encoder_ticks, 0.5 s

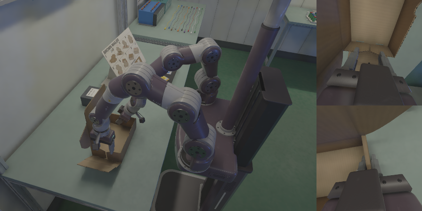R joints -24 12 75 68 -105 16 123, 484 -66 814, 52 -6 -85, 2 -100 8, 15. L joints -4 29 29 92 -1 30 -87, 458 165 866, 1 1 -100, -100 2 -1, 60. Torso joints 685. Base. Camera 129 670 1679, 14 -72 -68, -97 -24 6
1777,2186,2905,2826,856,2227,3448,15,2007,2375,2372,3095,2037,2390,1063,60,685,0,0,2048

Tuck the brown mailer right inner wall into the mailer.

1767,2223,2915,2793,854,2256,3446,32,2007,2382,2377,3094,2038,2380,1062,60,684,0,0,2048
